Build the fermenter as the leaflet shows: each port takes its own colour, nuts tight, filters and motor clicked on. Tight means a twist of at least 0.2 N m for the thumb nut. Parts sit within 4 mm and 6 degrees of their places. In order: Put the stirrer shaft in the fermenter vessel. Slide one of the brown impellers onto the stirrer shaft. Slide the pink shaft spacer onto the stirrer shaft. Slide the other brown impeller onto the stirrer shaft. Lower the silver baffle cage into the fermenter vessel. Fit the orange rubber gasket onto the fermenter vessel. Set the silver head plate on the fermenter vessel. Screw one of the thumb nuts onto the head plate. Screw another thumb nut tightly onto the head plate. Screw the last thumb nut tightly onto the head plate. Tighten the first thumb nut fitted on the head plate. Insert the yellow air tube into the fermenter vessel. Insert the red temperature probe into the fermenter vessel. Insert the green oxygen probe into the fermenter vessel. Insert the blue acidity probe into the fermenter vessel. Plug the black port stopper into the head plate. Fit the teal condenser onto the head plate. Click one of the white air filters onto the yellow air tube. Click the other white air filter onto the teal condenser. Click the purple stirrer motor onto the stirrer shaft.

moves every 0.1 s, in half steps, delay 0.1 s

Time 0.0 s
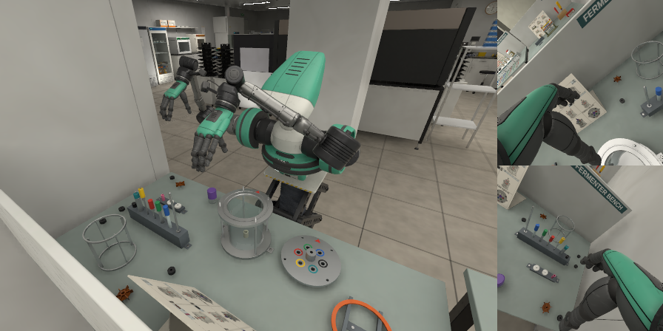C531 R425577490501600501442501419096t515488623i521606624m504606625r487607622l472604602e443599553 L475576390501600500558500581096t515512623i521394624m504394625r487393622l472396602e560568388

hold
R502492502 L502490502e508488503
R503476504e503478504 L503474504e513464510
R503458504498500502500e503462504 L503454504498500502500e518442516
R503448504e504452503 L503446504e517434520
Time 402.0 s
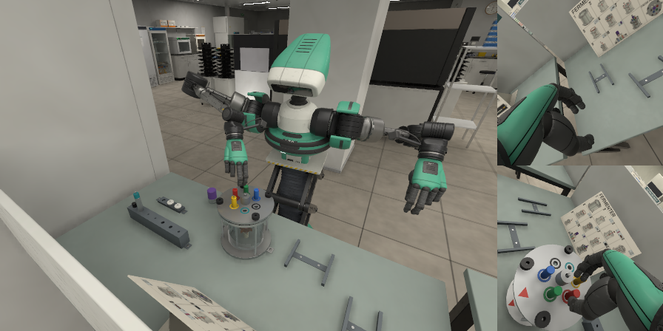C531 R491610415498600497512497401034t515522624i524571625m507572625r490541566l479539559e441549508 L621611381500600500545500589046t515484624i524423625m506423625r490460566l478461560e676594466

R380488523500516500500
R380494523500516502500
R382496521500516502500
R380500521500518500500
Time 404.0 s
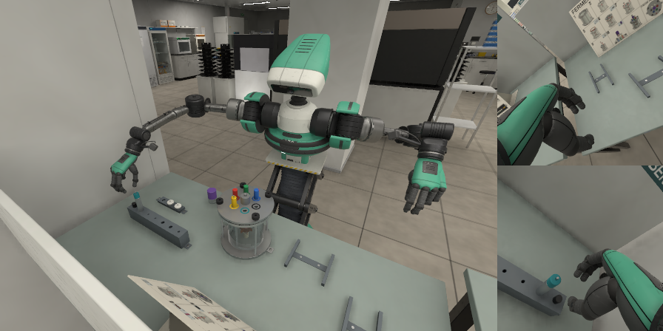C531 R378637436497600494447493415034t515522624i524571625m507572625r490541566l479539559e433578532 L621611381500600500545500589046t515484624i524423625m506423625r490460566l478461560e676594466

R500546500
R502524500
R502506500500500500500
hold
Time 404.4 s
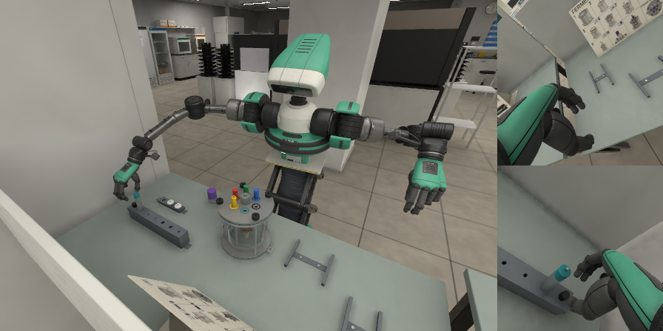C531 R378645436496600494447493415034t515522624i524571625m507572625r490541566l479539559e433580531 L621611381500600500545500589046t515484624i524423625m506423625r490460566l478461560e676594466

hold
R500514502
R499530504
R501542506
R501542504
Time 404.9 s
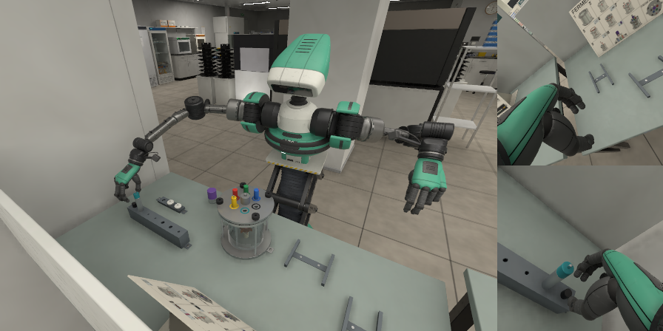C531 R378648436497600494447493415034t515522624i524571625m507572625r490541566l479539559e433581531 L621611381500600500545500589046t515484624i524423625m506423625r490460566l478461560e676594466

R499538504
R500532502
R500518500
R500506500
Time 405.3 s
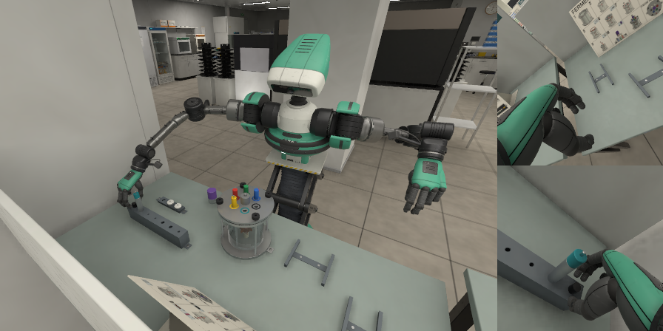C531 R378657437497600494447493415034t515522624i524571625m507572625r490541566l479539559e433582529 L621611381500600500545500589046t515484624i524423625m506423625r490460566l478461560e676594466

hold
hold
Rt500504500i500496500m500494500
Rt500510500i500490500m500489500
Rt500511501i500490501m500488500
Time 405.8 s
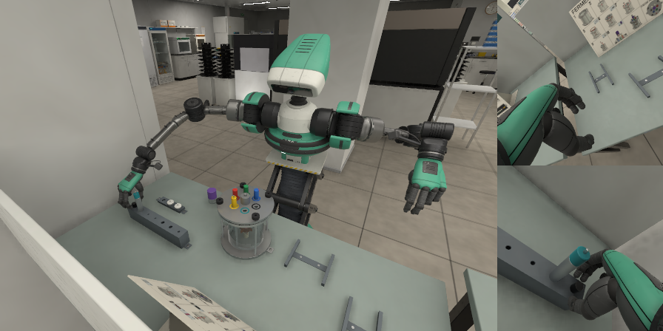C531 R378657437497600494447493415030t515524624i524569625m507569625r490541566l479539559e432582529 L621611381500600500545500589046t515484624i524423625m506423625r490460566l478461560e676594466

Rt500510501i500490501m500495500
Rt500503500i500495500m500494500
Rt500502499i499498499m499497499
Rt501508497i499496498m499494498r500500498l500500499
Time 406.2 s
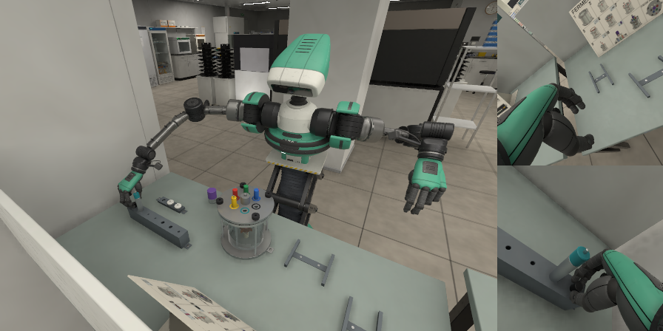C531 R378657437497600494447493415013t515532625i524559626m507560626r490541566l479539559e432582529 L621611381500600500545500589046t515484624i524423625m506423625r490460566l478461560e676594466

Rt502516494i498494497m499493496r500500497l500500497
Rt502518494i499493497m500492496
Rt501518494i498491497m500490496r500500497l501501497
Rr500500497
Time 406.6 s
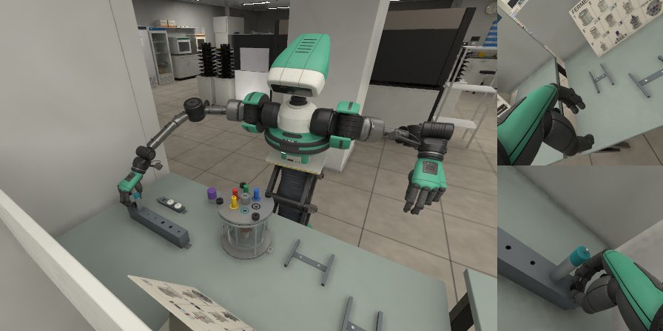C531 R378657437497600494447493415010t516534624i524558625m506559625r490540564l479539557e432582529 L621611381500600500545500589046t515484624i524423625m506423625r490460566l478461560e676594466

Rt501518494l501501498
Rm499490495r500500497l500500498
R500486500t501519493m499489495l500500498
R500464500r500501497l500500498
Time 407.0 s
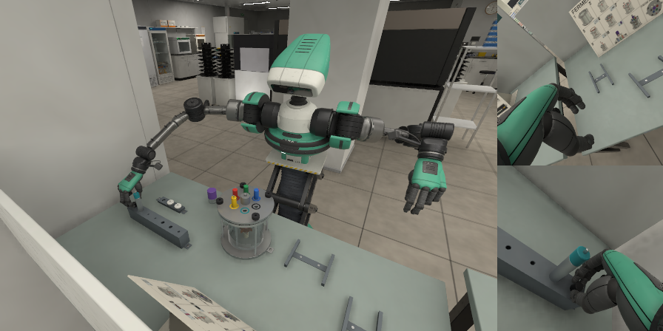C531 R378657437497600494447493415010t515534624i523558625m506559625r490540560l479540554e432582529 L621611381500600500545500589046t515484624i524423625m506423625r490460566l478461560e676594466

R500436500
R500412500t501520493r500501497l500501498
R504396501500502500500
R510390499500504500500
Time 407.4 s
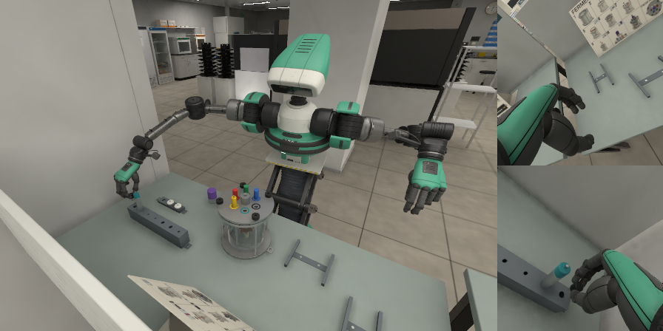C531 R378642437496600494447493415009t515534624i523558625m506559625r490541557l479541552e433581532 L621611381500600500545500589046t515484624i524423625m506423625r490460566l478461560e676594466

R525396497500506500500r499501499
R545414492502506498500
R571432485502506498500
R594446478500508500500
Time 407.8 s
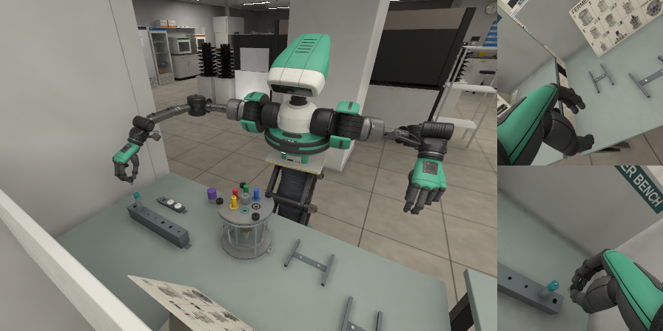C531 R385622436496600494444493418009t515534624i523558625m506559625r490542556l478541551e434579536 L621611381500600500545500589046t515484624i524423625m506423625r490460566l478461560e676594466

R608456474500508500500
R617462471500506498500e501486496
R619468469500506498500e500480486
R619470469e499476476
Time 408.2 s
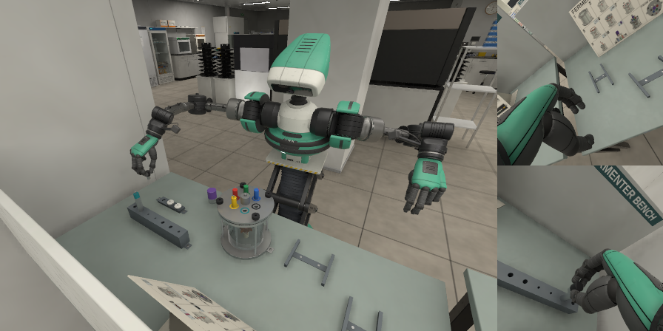C531 R408613431496600494439493421009t515534624i523558625m506559625r490542556l478541551e434578538 L621611381500600500545500589046t515484624i524423625m506423625r490460566l478461560e676594466

R619474469502504498500e497472465
R619474467502506498500
R620476465t500519493m499489494r500501499l500501500
R620478465500504498500
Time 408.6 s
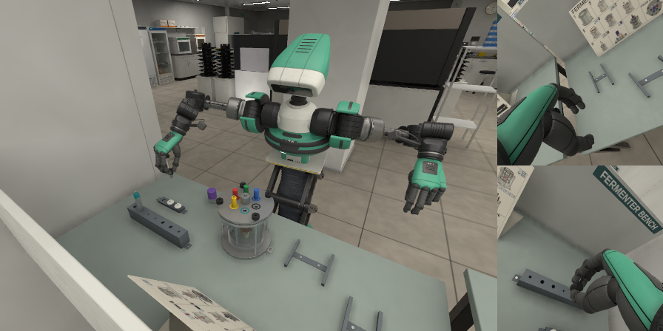C531 R433607424495600495436493424009t515534624i523558625m506559625r490542556l478541551e434572531 L621611381500600500545500589046t515484624i524423625m506423625r490460566l478461560e676594466

R620480465500504498500e505454428
R620482465500504500500e512448421
R620484465500504500500e521446414
R620488463500504498500e530448407
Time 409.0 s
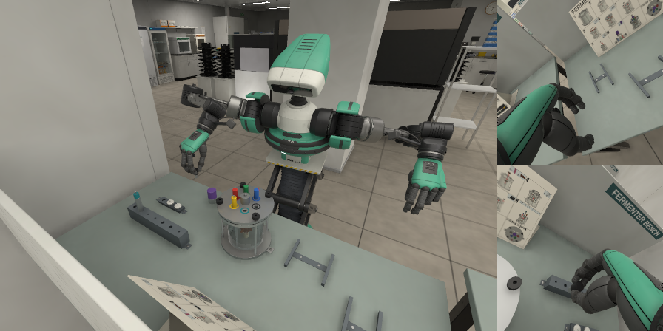C531 R458603417495600495434493426009t515534624i523558625m505559625r490543556l478542551e435562516 L621611381500600500545500589046t515484624i524423625m506423625r490460566l478461560e676594466

R618494461500504498500e539452402
R618498461500506500500e548460397
R618504459500506500500e558466397
R616514459500504498500e566476400
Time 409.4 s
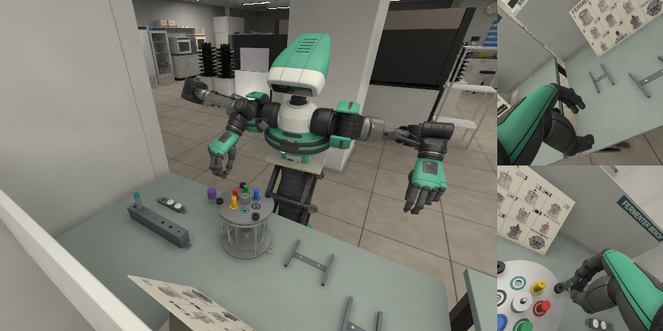C531 R483602409495600495431493428009t515534624i523558625m505559625r490543556l478542551e443552495 L621611381500600500545500589046t515484624i524423625m506423625r490460566l478461560e676594466

R606520460500504498500e568482410
R589528465500504500500
R564534472498504500500
R537536483
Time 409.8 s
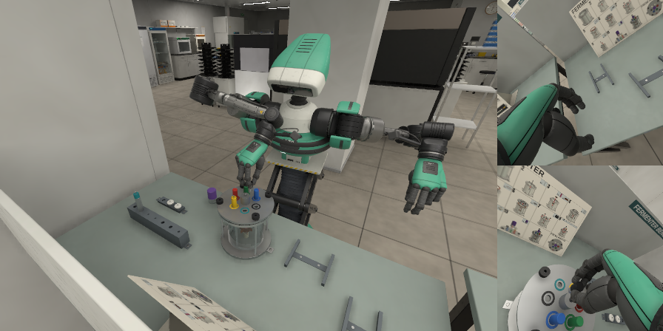C531 R505607401495600496428493431009t515534624i523558625m505559625r490543556l478542551e457548475 L621611381500600500545500589046t515484624i524423625m506423625r490460566l478461560e676594466

R515540492500502498500
R504542497
R500532500
R500514502
